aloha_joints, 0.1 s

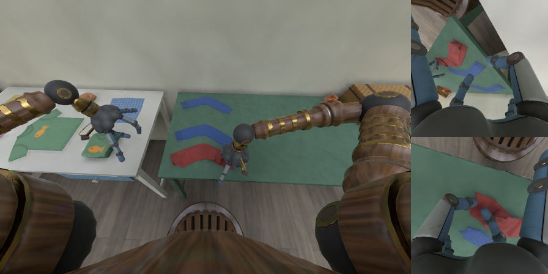R joints 47 86 -119 139 65 -74 39, 410 -140 833, 0 1 -100, 54 84 1, 19, tips 0 -20 177, 141 0 162, 0 18 177, -143 0 160. L joints 90 88 -95 125 106 -71 -54, 497 367 988, 4 -43 -90, -8 90 -43, 51, tips 0 35 179, 146 0 157, 0 -35 179, -146 0 158. Torso joints 315. Base. Head 0 56. Camera 106 2 1547, 56 0 -83, 1 -100 0
[1.574, 1.534, -1.665, 2.174, 1.845, -1.235, -0.949, 0.26, 0.000, 0.035, 0.179, 0.146, 0.000, 0.157, 0.000, -0.035, 0.179, -0.146, 0.000, 0.158, 0.817, 1.502, -2.070, 2.421, 1.130, -1.290, 0.679, 0.09, 0.000, -0.020, 0.177, 0.141, 0.000, 0.162, 0.000, 0.018, 0.177, -0.143, 0.000, 0.160, 0.315, 0.000, 0.000, 0.000, 0.005, 0.979]

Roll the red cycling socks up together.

[1.574, 1.534, -1.665, 2.174, 1.845, -1.235, -0.949, 0.26, 0.000, 0.036, 0.179, 0.146, 0.000, 0.158, 0.000, -0.035, 0.178, -0.146, 0.000, 0.158, 0.809, 1.492, -2.083, 2.408, 1.124, -1.293, 0.679, 0.12, 0.000, -0.022, 0.178, 0.146, 0.000, 0.158, 0.000, 0.022, 0.179, -0.146, 0.000, 0.157, 0.315, 0.000, 0.000, 0.000, 0.005, 0.979]
